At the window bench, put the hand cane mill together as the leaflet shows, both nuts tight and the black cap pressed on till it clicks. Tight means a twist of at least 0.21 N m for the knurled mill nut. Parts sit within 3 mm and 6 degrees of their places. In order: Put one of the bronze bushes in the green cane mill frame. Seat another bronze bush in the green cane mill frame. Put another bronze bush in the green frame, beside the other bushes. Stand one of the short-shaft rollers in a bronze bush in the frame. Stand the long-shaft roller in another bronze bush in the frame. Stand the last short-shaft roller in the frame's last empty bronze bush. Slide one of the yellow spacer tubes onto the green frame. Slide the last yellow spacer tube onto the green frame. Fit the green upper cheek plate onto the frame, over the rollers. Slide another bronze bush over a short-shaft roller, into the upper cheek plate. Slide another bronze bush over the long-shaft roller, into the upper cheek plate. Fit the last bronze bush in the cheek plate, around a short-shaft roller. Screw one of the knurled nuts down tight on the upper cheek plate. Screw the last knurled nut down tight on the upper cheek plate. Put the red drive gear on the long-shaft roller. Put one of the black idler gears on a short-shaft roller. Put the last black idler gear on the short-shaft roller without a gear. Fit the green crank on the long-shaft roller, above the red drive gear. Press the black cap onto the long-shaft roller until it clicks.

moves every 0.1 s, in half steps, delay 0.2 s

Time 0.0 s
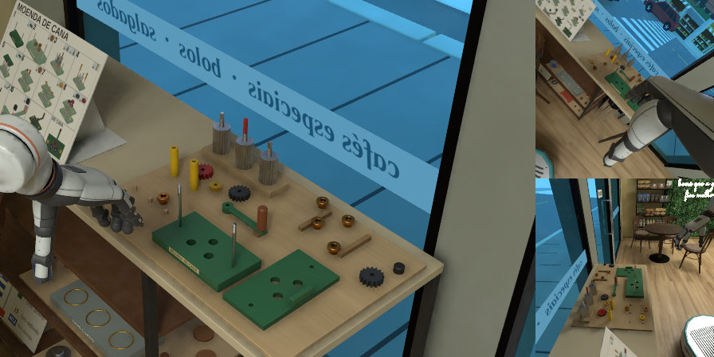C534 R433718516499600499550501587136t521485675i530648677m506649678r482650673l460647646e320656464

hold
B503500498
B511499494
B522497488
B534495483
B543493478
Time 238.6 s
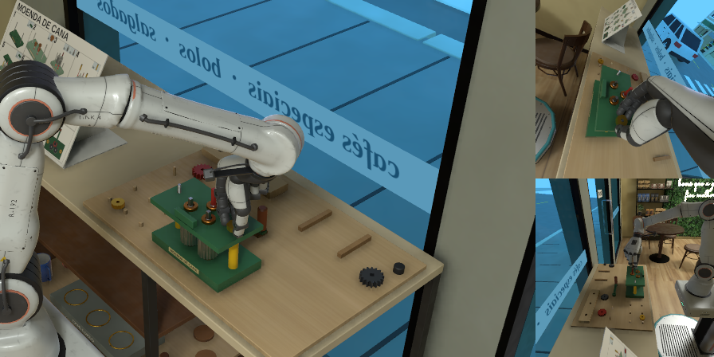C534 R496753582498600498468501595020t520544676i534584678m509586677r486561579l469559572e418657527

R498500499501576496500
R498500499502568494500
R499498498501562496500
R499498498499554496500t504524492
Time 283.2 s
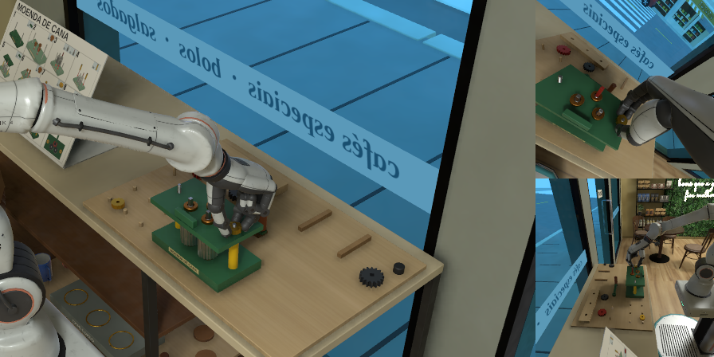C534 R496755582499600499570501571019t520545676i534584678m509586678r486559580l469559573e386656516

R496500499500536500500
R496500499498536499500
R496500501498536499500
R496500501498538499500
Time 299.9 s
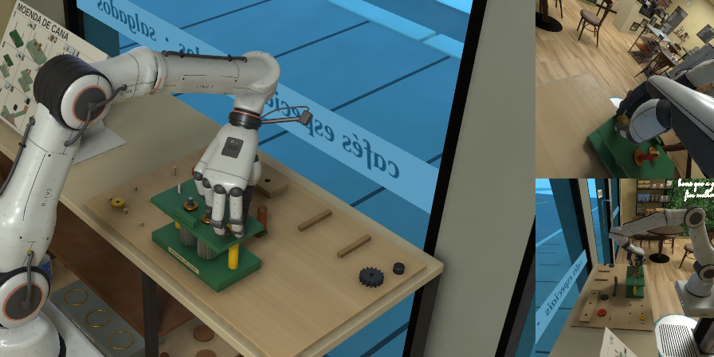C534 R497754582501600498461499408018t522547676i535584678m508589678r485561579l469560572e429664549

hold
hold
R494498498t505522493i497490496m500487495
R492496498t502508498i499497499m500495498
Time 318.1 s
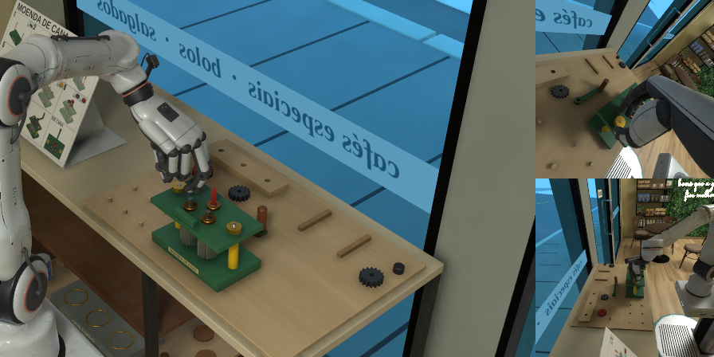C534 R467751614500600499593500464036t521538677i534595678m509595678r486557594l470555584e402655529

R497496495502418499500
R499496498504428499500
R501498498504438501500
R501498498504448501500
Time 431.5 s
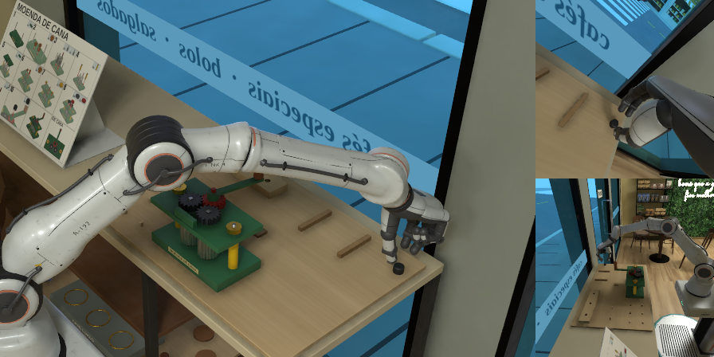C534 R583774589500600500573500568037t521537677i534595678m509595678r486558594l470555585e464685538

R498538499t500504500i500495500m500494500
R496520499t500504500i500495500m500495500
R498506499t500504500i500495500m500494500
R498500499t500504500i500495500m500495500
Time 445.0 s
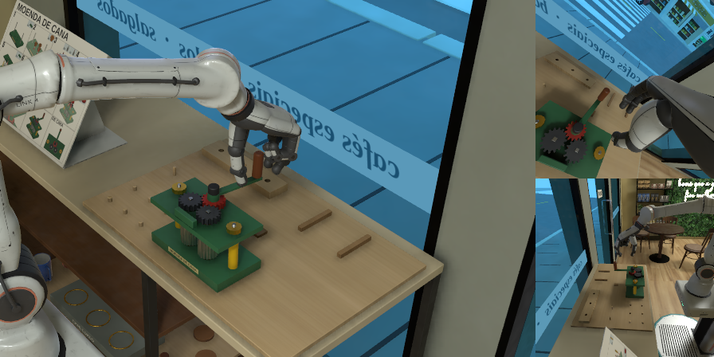C534 R506729592499600500573501568060t521526677i534607678m509607678r486557594l470555585e394655519

R490458420
R492468437
R495480459
R497486476
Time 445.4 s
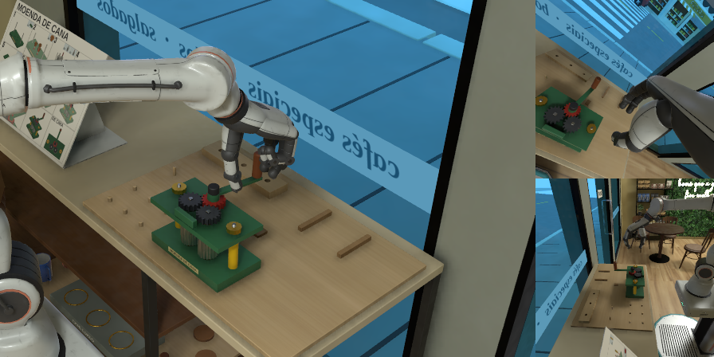C534 R504720574500600500574500568060t521526677i534607678m509607678r486557594l470555585e384656517

R499490483
R499494489
hold
R501498498
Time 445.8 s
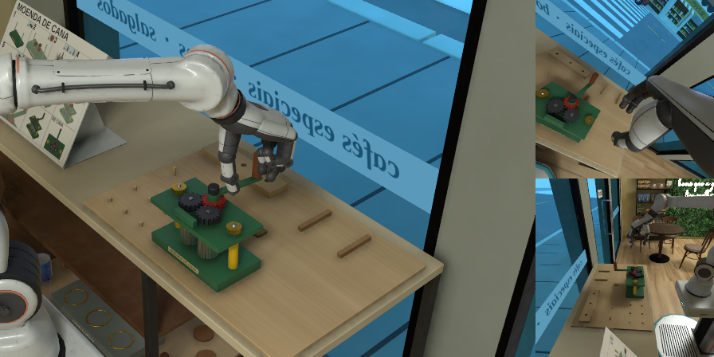C534 R503716568499600500574501568060t521526677i534607678m509607678r486557594l470555585e382657517

hold
hold
hold
hold
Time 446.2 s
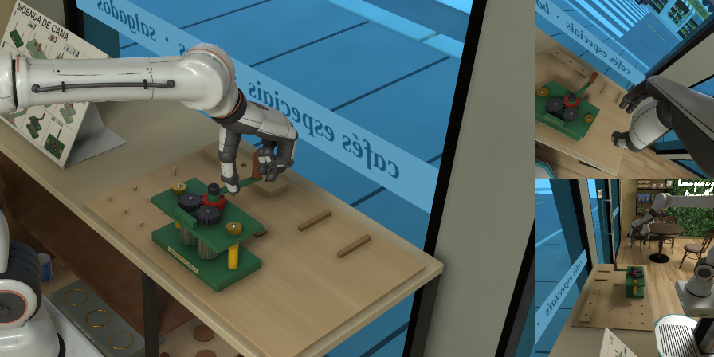C534 R503716567499600499574501568060t521526677i534607678m509607678r486557594l470555585e382656517

hold
hold
hold
hold
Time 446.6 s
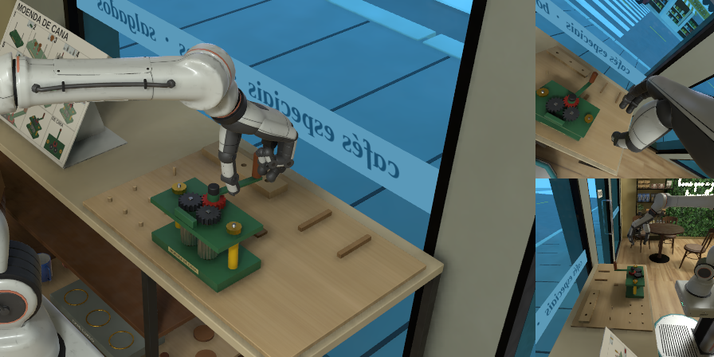C534 R503716567499600499574501568060t521526677i534607678m509607678r486557594l470555585e382656517

hold
hold
hold
hold
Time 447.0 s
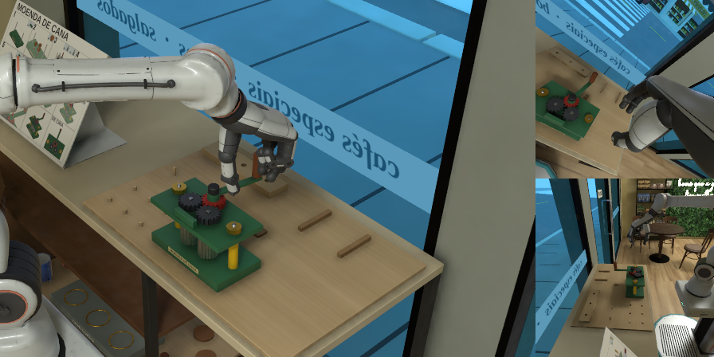C534 R503716567499600499574501568060t521526677i534607678m509607678r486557594l470555585e382656517

done
